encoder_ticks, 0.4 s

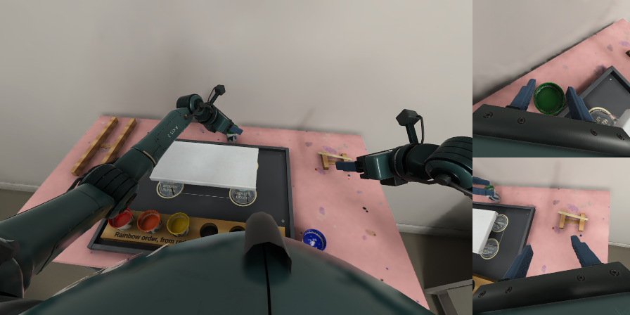R joints 19 64 -29 128 -132 63 28, 455 -253 156, 60 23 -77, 36 -93 0, 72. L joints 47 11 -33 54 -125 55 -36, 669 78 57, 47 -52 -71, -74 -67 1, 57. Torso joints 477. Base. Head 6 50. Camera 106 8 555, 64 7 -77, 11 -99 0
2264,2782,1722,3505,550,2765,2370,72,2580,2168,1674,2664,625,2671,1636,57,477,0,0,2048,2117,2616

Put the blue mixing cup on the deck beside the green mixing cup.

2264,2782,1722,3504,550,2765,2370,72,2579,2151,1671,2614,635,2633,1600,53,477,0,0,2048,2116,2616
